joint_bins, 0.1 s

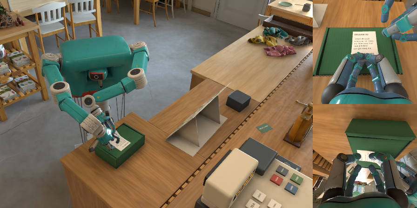R joints 93 18 -70 25 -64 87 37, 608 -52 929, -14 46 -88, -96 15 24, 30, tips 0 -22 123, 22 0 123, 0 22 123, -22 0 123. L joints 99 3 -88 74 53 -101 -103, 519 -35 898, 66 38 -65, 75 -37 55, 0, tips 0 6 123, 6 0 122, 0 -7 122, -6 0 123. Torso joints 373. Base. Camera 1566 -246 1973, -71 31 -63, 36 93 5

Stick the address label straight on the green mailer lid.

126 131 127 146 126 120 139 61 128 128 128 128 128 128 128 128 128 128 128 128 128 128 128 128 128 128 128 0 128 128 128 128 128 128 128 128 128 128 128 128 128 128 128 128
